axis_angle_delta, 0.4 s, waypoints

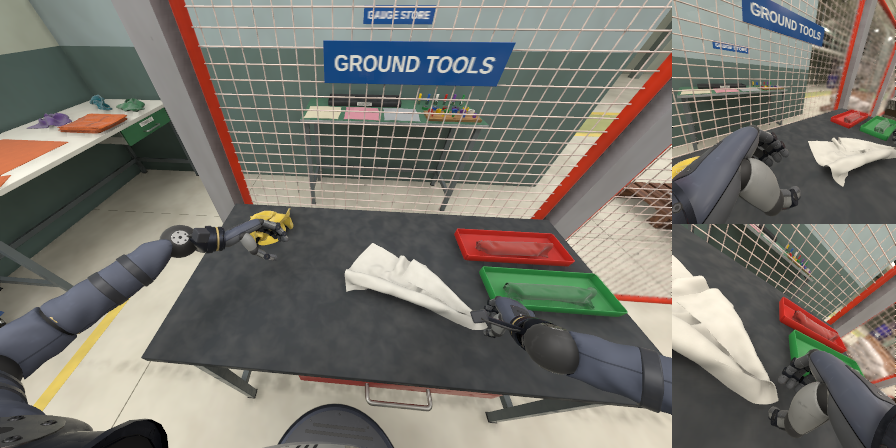R 395 -368 885, 7 -3 -100, 93 -36 7, 35, tips 16 22 124, 21 71 125, 4 72 125, -12 71 122, -28 73 110. L 504 198 1001, -6 -73 -68, -91 31 -25, 44, tips 15 -17 124, 21 -77 126, 4 -77 125, -13 -77 121, -28 -79 109. Base. Head 5 45. Camera 131 7 1478, 70 6 -71, 9 -100 0

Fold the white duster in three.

right position: 0.4 -0.1 1.8; rotation: -0.28 -0.83 -0.48 0.1; thumb: 0.0 -0.1 0.0; index: 0.1 0.0 0.0; middle: 0.0 -0.1 0.0; ring: 0.0 0.0 0.0; little: 0.0 0.0 0.0
left position: 0.0 0.0 0.0; gripper: 4.4; thumb: 0.0 0.0 0.0; index: 0.0 0.0 0.0; ring: 0.0 0.0 0.0; little: 0.0 0.0 0.0
base: 0.0 0.0 0.0
